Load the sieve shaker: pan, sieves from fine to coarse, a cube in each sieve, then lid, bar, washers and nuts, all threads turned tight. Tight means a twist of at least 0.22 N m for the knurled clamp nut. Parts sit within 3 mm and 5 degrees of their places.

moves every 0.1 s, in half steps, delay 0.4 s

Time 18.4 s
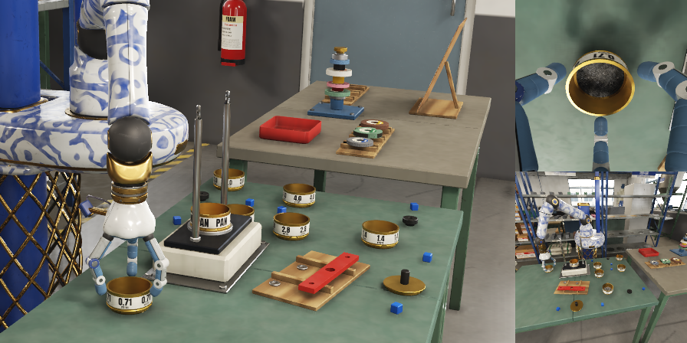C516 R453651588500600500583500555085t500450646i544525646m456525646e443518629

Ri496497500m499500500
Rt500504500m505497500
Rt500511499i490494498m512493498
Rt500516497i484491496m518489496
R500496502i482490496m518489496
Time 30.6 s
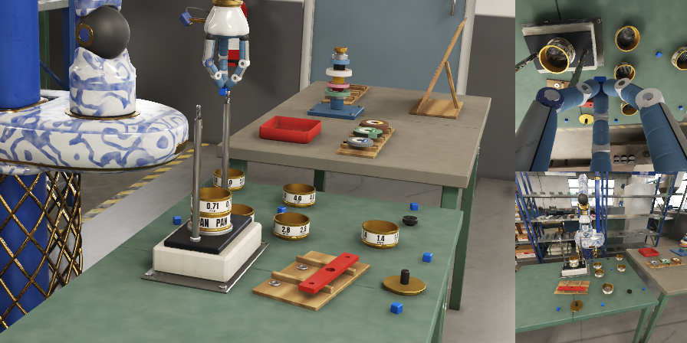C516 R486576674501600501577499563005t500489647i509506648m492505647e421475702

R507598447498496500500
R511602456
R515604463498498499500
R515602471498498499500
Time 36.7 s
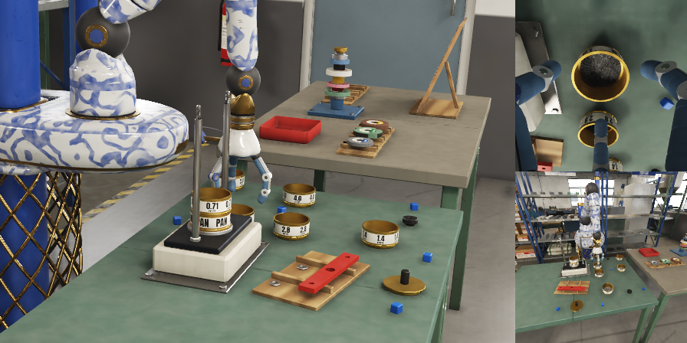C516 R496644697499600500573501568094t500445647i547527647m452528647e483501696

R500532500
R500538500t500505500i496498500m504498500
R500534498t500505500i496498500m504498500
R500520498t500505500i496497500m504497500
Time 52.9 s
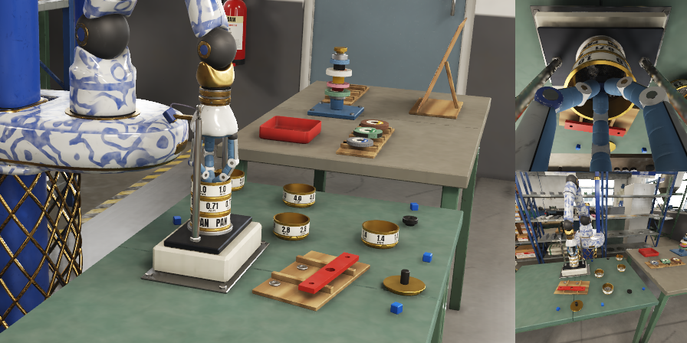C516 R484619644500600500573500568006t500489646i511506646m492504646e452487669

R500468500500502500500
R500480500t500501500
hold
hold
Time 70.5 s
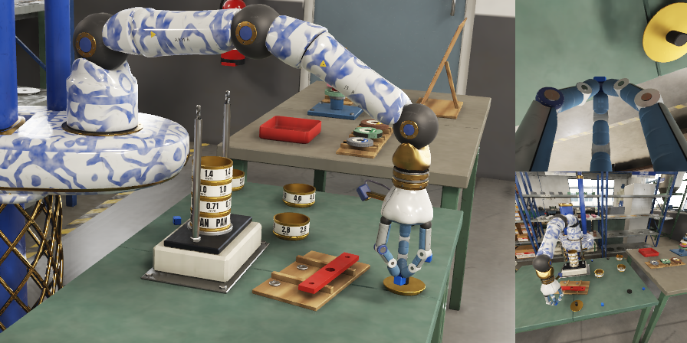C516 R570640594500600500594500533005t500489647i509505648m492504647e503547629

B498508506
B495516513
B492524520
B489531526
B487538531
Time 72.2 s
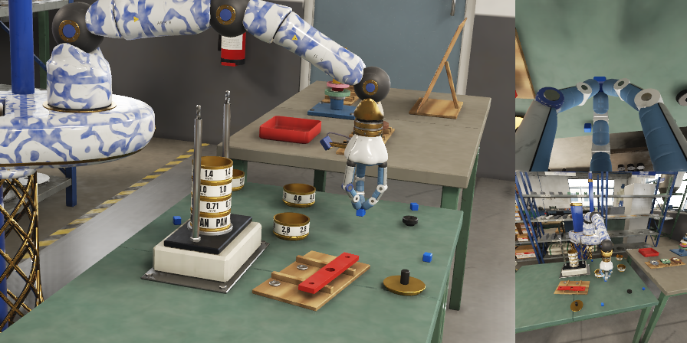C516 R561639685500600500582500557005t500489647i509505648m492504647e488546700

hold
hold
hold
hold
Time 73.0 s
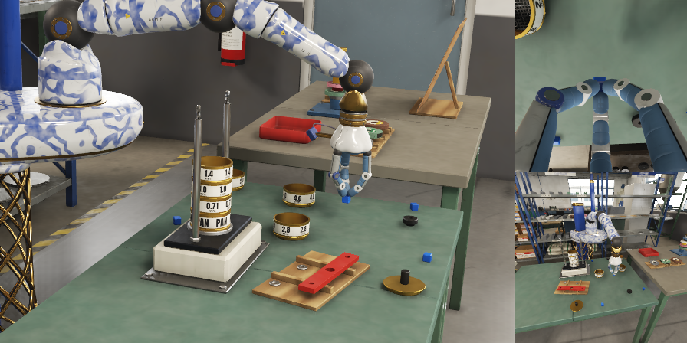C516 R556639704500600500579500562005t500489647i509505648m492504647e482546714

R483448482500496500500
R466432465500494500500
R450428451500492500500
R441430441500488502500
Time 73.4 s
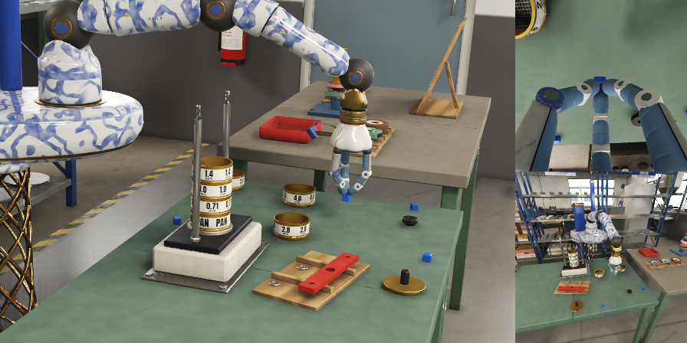C516 R556638704500600500579500562005t500489647i509505648m492504647e482546714

R436434434500488502500
R433438431500488502500
R431440431500488502500
R430440429500486502500
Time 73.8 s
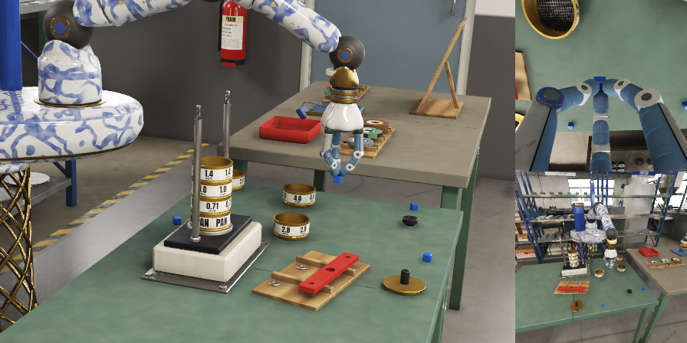C516 R549624696501600500575500566005t500489647i509505648m492504647e477530711

R434440428500486502500
R436438428500488502500
R440438429500490500500
R442438428498490500500
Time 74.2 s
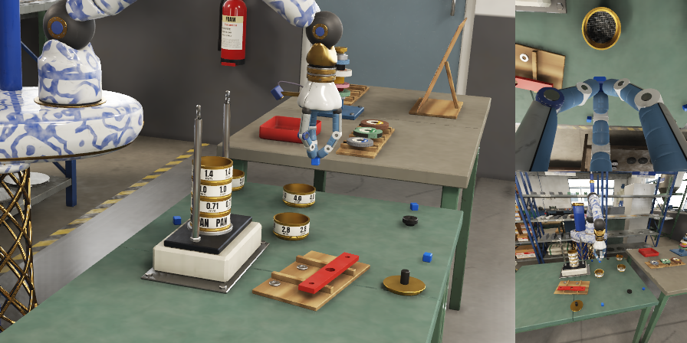C516 R535611681501600500569499572005t500489647i509505648m492504647e467514704

R441438424499488502500
R439440423500488502500
R432450429500488502500
R420464436500488502500
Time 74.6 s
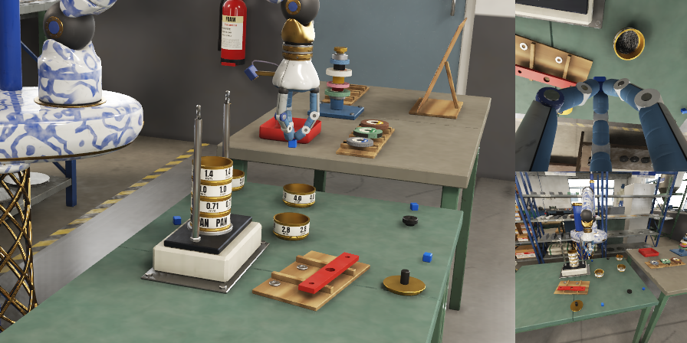C516 R523600668501600500563499577005t500489647i509505648m492504647e456503698

R407490452500488500500
R403518467500488500500
R411546484500490502500
R426564494500492502500
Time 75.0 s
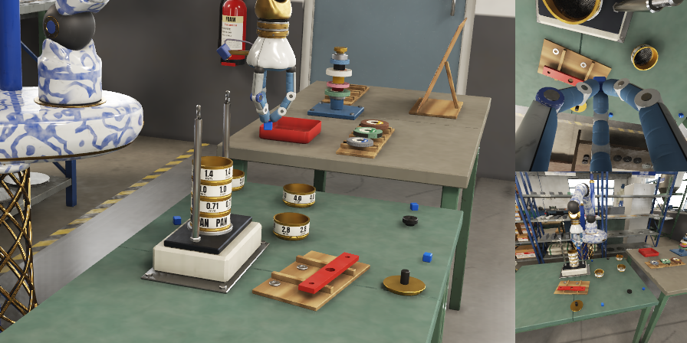C516 R510588652500600500556500583005t500489647i509505648m492504647e446497693

R455562501
R478550504498498500500
R492528502
hold
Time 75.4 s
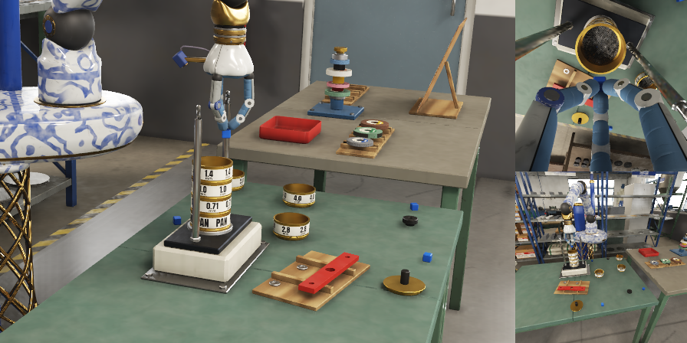C516 R489593644500600500548499588005t500489647i509505648m492504647e436491691

hold
hold
R502508500500512500500
R502520501500524500500
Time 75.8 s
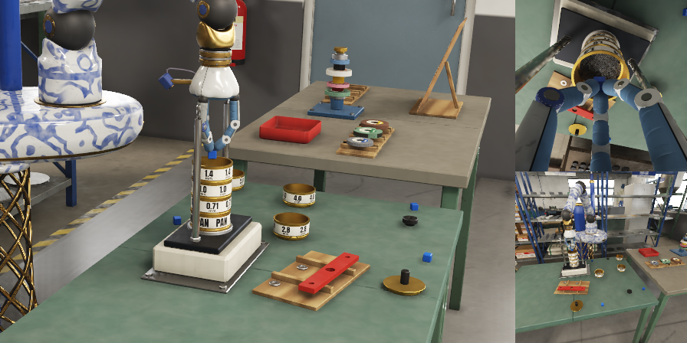C516 R484601644500600500547500588005t500489647i509505648m492504647e435492689

R502526501500530500500
R502524501500530500500
R500522500500530500500
R498524500500526500500
R500522500500516500500
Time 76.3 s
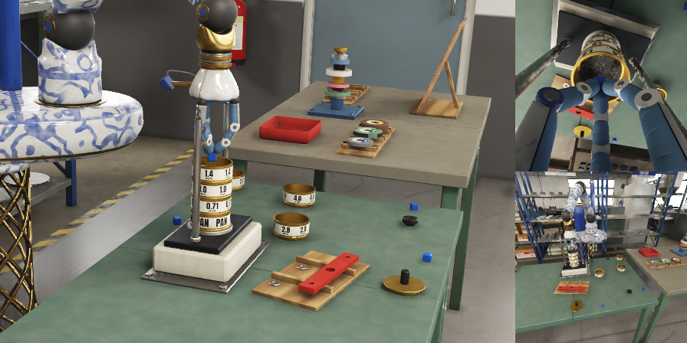C516 R484603644500600500554500584005t500489647i509505648m492504647e437493689

R500516500
R500508500
hold
hold
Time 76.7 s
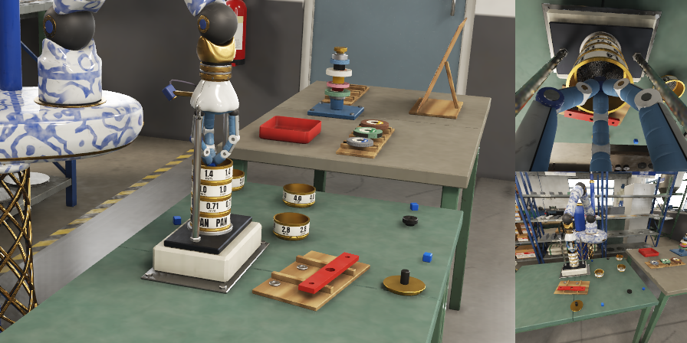C516 R484608644500600500569500572005t500489647i509505648m492504647e439495688

hold
Rt500505497i493496495m506497496
Rt500501498i497498497m502500498
Rt500497499i502501498m497502499
R500498500t500496500i504502499m496503500
R500484500i505502500m495503501
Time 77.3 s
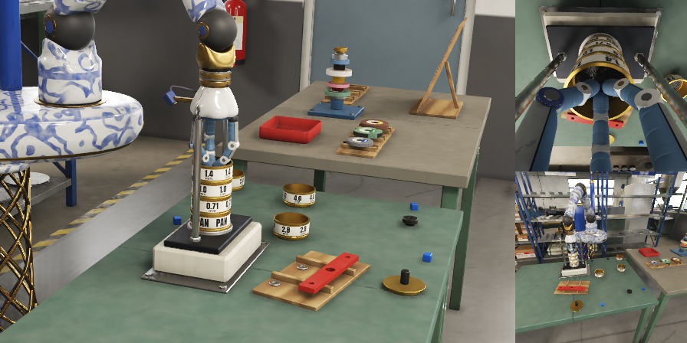C516 R484611644500600500573500569005t500489647i509505648m492504647e440496688

R500468500i503502501m497502501
R500464500
R500468500
R500482500
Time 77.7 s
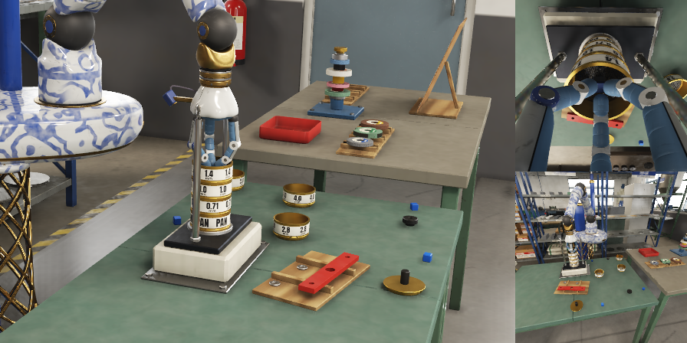C516 R484610644500600500572500569010t500486646i511507646m489506646e440496688

hold
hold
hold
R484490517500502500500t500494500i505502500m495503500
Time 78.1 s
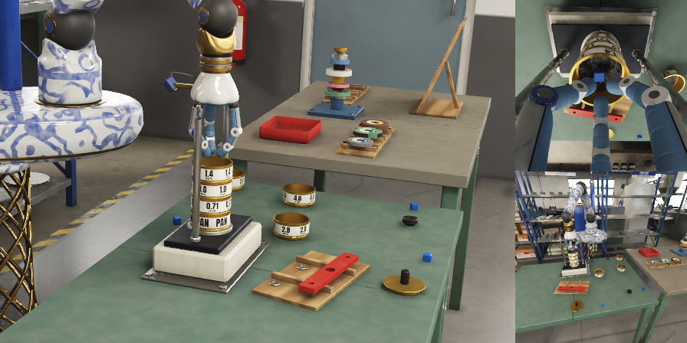C516 R484604644500600500572500569014t500485647i513508647m487507647e438493690

R463482534500506500500t500489500i510505500m490506500
R445488558500508500500t500485500i514508500m486508500
R433500577500508500500t500483500i515509500m485509500
R438510588500508500500t500482500i516509500m484509500
R449516598502506501500t500482500i516509500m484509500
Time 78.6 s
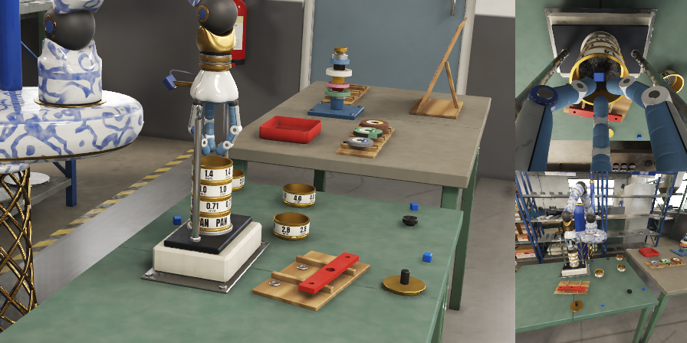C516 R484603644500600500573500569015t500485647i513508647m487508647e437492691

R471524603502504501500t500482500i517510500m484510500
R489530608t500487500i513508500m487507500
R507534608500498502500m492505500
R520536602
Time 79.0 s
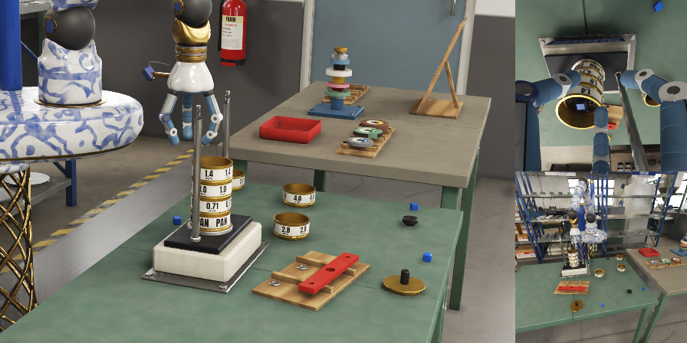C516 R470602660501600499577500564055t500463647i530518647m470518647e428484701

R526538603502496501500
R528538602502496500500
R528540602
R528540602502498500500
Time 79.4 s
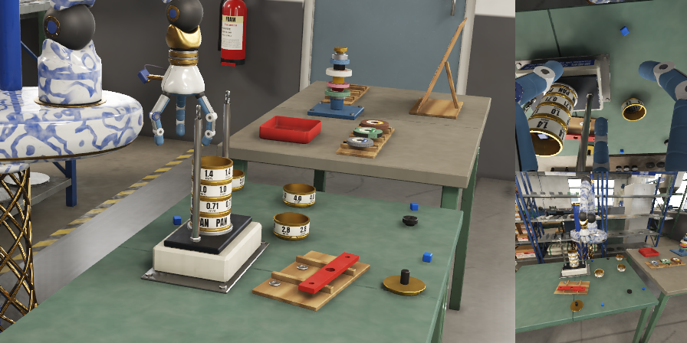C516 R467608682500600499578500563092t500446647i547527647m453527647e426481709

R528540602
R526540603500498500500
R524538603
R524538603501498498500
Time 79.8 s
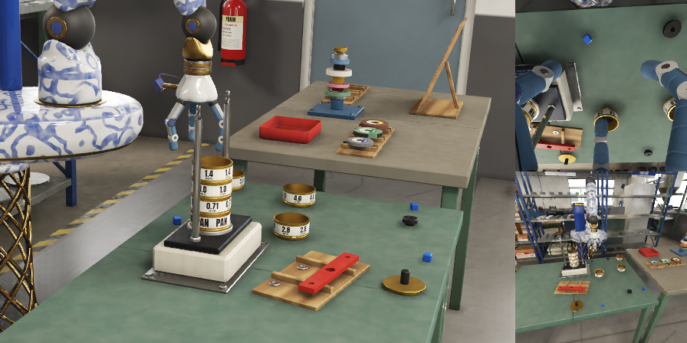C516 R472617704500600499576500565094t500445647i548528647m452528647e434483715

R526536603501496498500
R527536605
R527536605502498500500
R526538603502498500500
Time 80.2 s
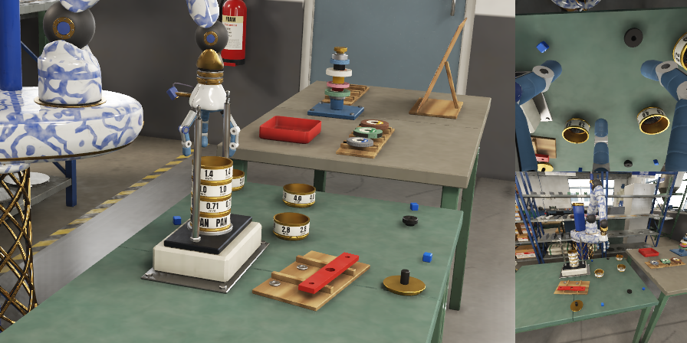C516 R477624723499600499576501565095t500445647i548528647m452528647e445489726

R527542598
R523544591502498500500
R517544566
R509538537501498498500
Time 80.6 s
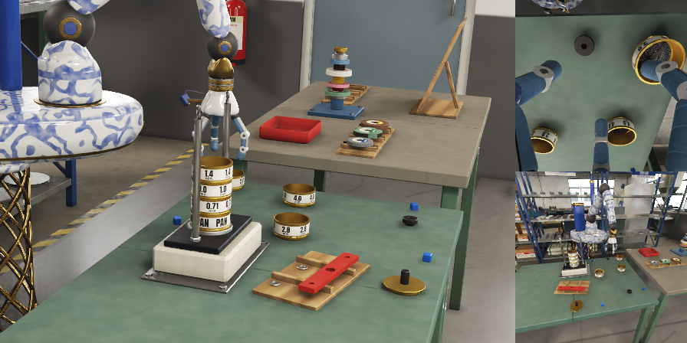C516 R483633748500600499574501567095t500445647i548528647m452528647e452496740

R504522515
hold
hold
hold
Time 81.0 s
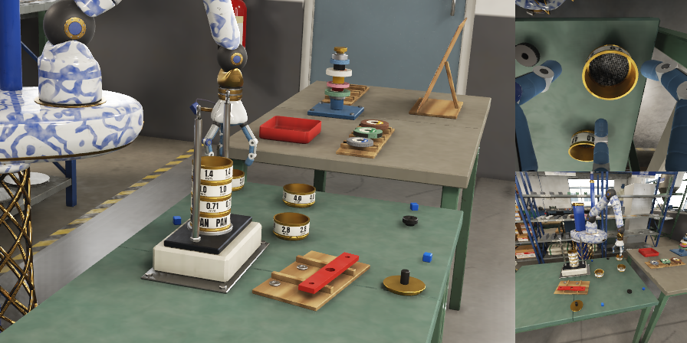C516 R487641765499600500574501568095t500445647i548528647m452528647e458506753

hold
R501514498t500503500i499499500m502499500
R503530497t500505500i497498500m504498500
R504536499t500505500
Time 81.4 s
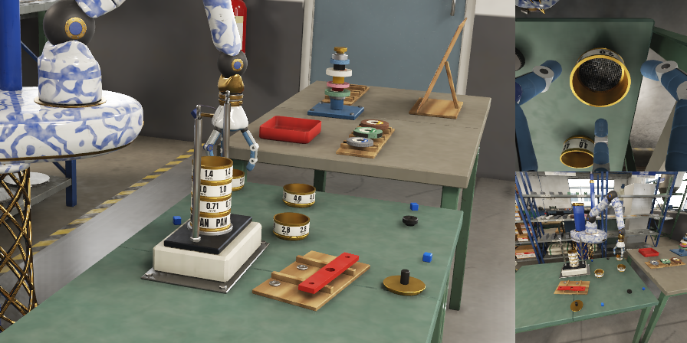C516 R488645768500600500573500568095t500445647i548528647m452528647e459508755

R502530500t500504500i496498500m504497500
R500518500t500504500i496498500m504497500
Rt500504500i496498500m504497500
Rt500505500i496497500m504498500
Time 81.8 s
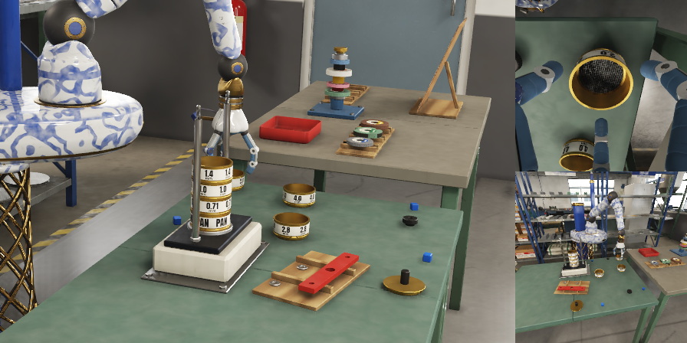C516 R488648768500600500573500568091t500447647i547527647m454527647e461510756

Rt500505500i496497500m504498500
Rt500500499i496497500m504498500
Rt500499500i496498500m500500499
Rt500506499i494497499m506496499
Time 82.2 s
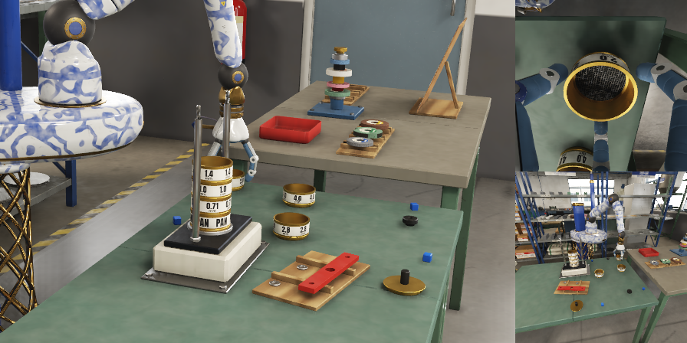C516 R489653768500600500573500568081t500453647i543525647m458524647e463514756

Rt500512498i487493497m513493497
R500496498t500516497i482490495m519489496
R498476490
R492454477
R485442450
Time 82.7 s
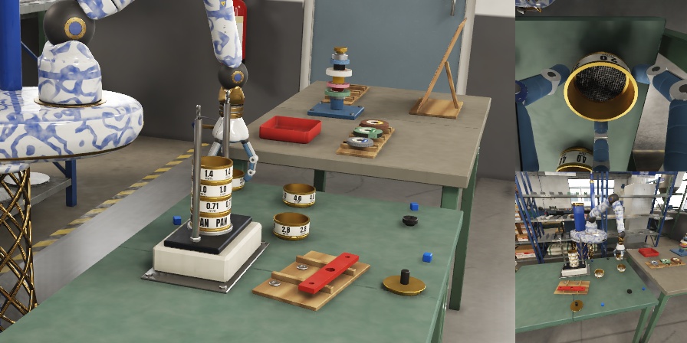C516 R489653768500600500573500568074t500455647i539522647m460523646e463514756

R481440424499502502500
R477446409499504502500
R474454406
R473456402500502500500
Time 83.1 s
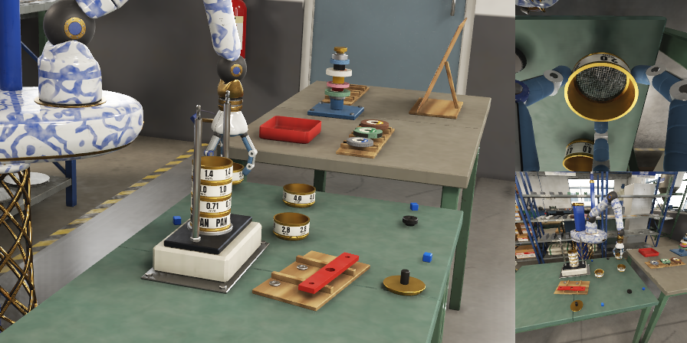C516 R488646765501600500573499568072t500456646i538522647m461523646e461510754

R473458402500502500500
R473456402
R473456404499502502500
R474454406
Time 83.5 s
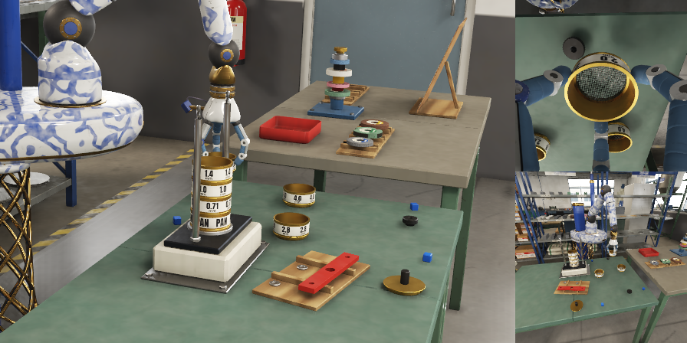C516 R483637748500600500574500567072t500456646i538522647m461523646e455498740

R473452404500504500500
R473452404
R474454406
R474454406499502502500
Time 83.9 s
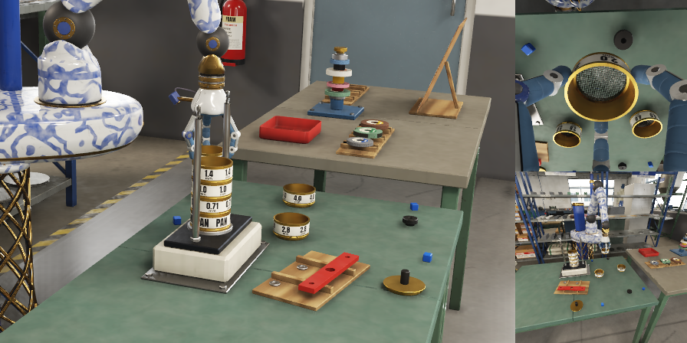C516 R478628727500600500575500566072t500456646i538522646m461522646e447490725

R474454406499504502500
R474454406
R475456403498504500500
R479458400
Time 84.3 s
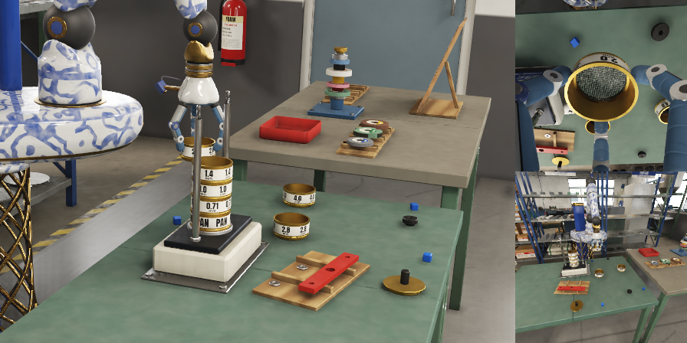C516 R472617704500600501576499565072t500456646i538522646m461522646e435484714

R487460400498502500500m518491496
R501462401
R516466401
R535470404500496500500
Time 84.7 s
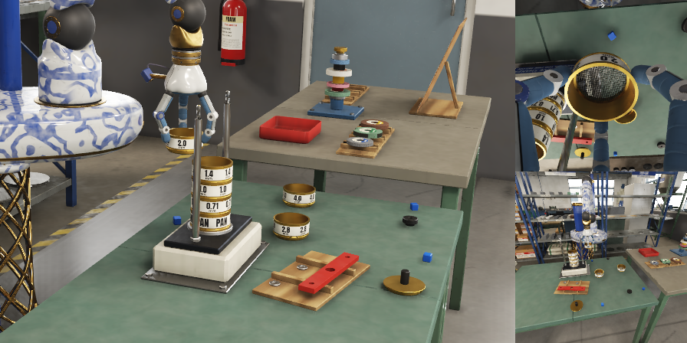C516 R466607684500600500578500563072t500456646i538522646m461522646e425480709

R553476408500494500500e541526460
R565484417498492500500
R566492429498490500500
R553506449498492499500
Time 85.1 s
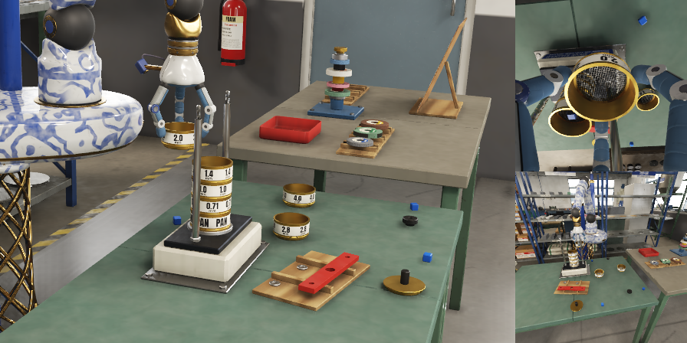C516 R468599663500600500578500562072t500456646i538522646m462523646e423481704

R535518468498496499500
R517514487
hold
hold
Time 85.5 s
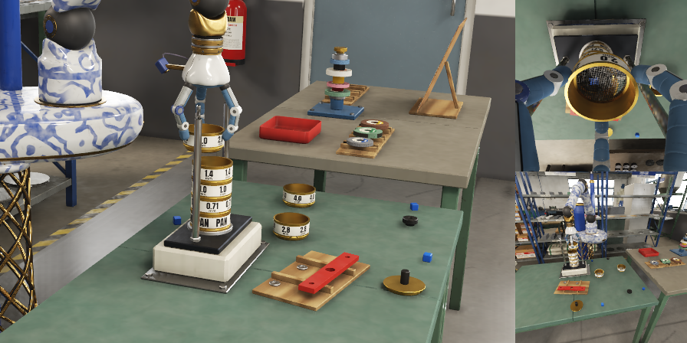C516 R480596648499600501574500567072t500456646i538522646m462523646e433488695

hold
R500508498i482491496m518490496
R500516498
R500520498
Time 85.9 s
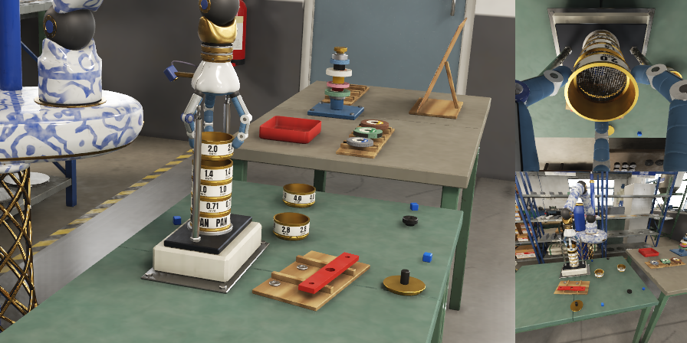C516 R484599644500600500573500568072t500456646i538522646m462523646e437492691

R500516500
R500510500
hold
hold
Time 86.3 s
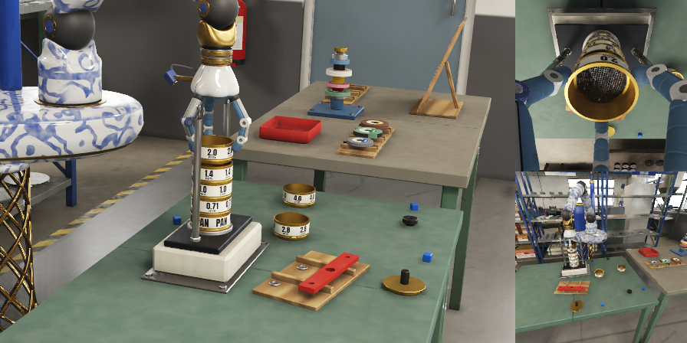C516 R484601643500600500573500568072t500456646i538522647m462523646e437492691

R500500500500498500500t500510498i486493497m514492497
Rt500503500i495498500m505497500
Rt500499500i501500500m499500500
Rt500499500i501501500m499501500
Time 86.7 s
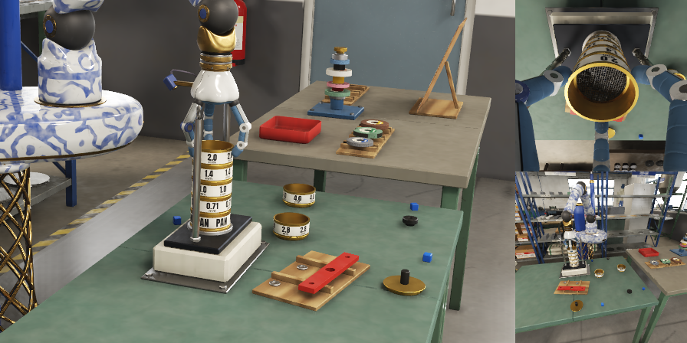C516 R484603643500600500573500568072t500457646i538522647m462523646e438493690

Rt500498500i501501500m499501500
Rt500498500i502501500m498501500
Rt500494500i505503500m495503500
Rt500493500i505503500m494503500
Rt500495500m496502500
hold
R500496500t500503500i498498500m503498500
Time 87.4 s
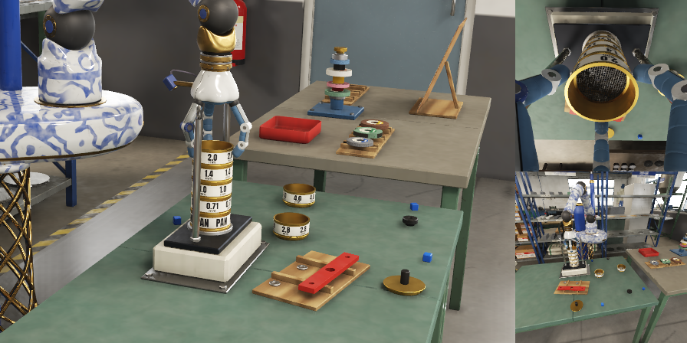C516 R484603643500600500573500569078t500454647i541524647m459524647e438493690

R500478500t500509500i492495500m508495500
R497458503t500512500i490494500m510494500
R478452518500496500500t500512500i490494500m510494500
R456454536500490500500t500512500i489494500m510494500
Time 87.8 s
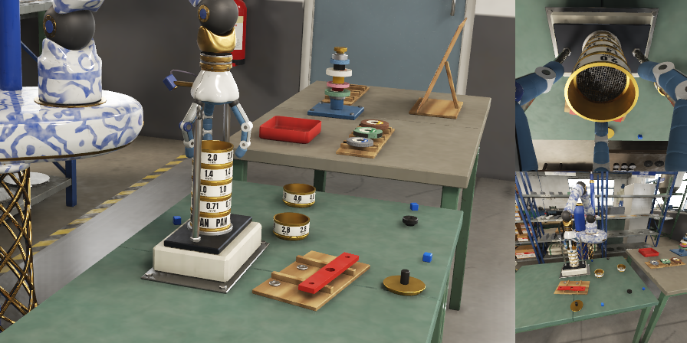C516 R484603643500600500573500569089t500447647i545526647m454527647e438493690

R436460556502482500500t500512500i489494500m510494500
R427472568502476501500t500512500i489494500m510494500
R432502579500470502500t500507500i490495500m510494500
R445532582500466502500t500504499i494497498m505497499
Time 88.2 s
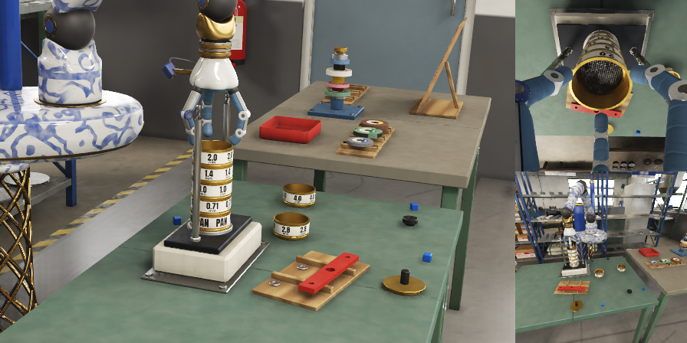C516 R483596645500600499572500570067t500459647i536521647m464521647e434490693

R467562579502468501500t500502500i498499500m501499500
R487582571502472501500t500501500i499499500m501499500
R498594565502474500500t500505499i493496498m507496498
R503596561500476500500t500502500i499499500m502499500
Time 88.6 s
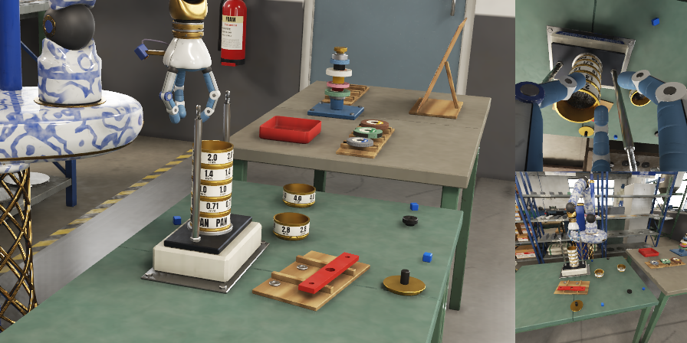C516 R469591658500600499560500580040t500473647i524514647m475515647e422481704

R503594559500478500500t500503499i496498499m503498499
R504596563500478500500t500499501i503501501m499501501
R502594564500476500500i502501501
R499594562500476498500
